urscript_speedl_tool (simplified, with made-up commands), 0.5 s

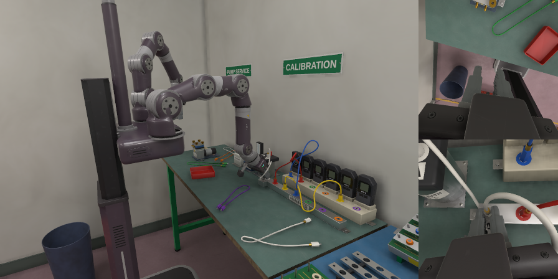R 255 481 1107, 53 76 37, 57 0 -82, 12. L -194 230 1472, 1 100 0, 51 0 -86, 23. Base. Camera 533, -1 25 97, 100 5 0

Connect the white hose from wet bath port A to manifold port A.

right: speedl(in_tool([0.024, -0.001, -0.013, 0.00, 0.08, 0.00]), a=5)
right: rq_move(255)
left: speedl(in_tool([0.002, 0.001, 0.001, 0.00, 0.00, 0.00]), a=5)
left: rq_move(193)
set_base([0.000, 0.000, 0.000])
